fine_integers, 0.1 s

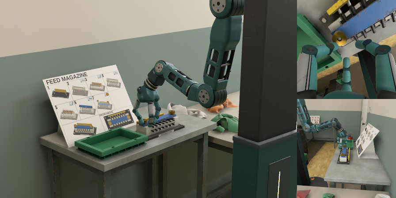R 458 55 78, 0 0 -100, -83 -56 1, 43, tips 0 -27 151, 27 16 152, -27 15 152. Base. Camera -1050 1246 707, 76 -60 -27, -62 -78 0
45781,5516,7806,27673,-14762,-31,4290,0,-2721,15126,2710,1564,15216,-2664,1538,15208,0,0,0

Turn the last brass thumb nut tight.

47615,4910,7906,27669,-14803,48,4744,0,-3332,15297,2659,1531,15205,-2629,1514,15208,-1,0,3
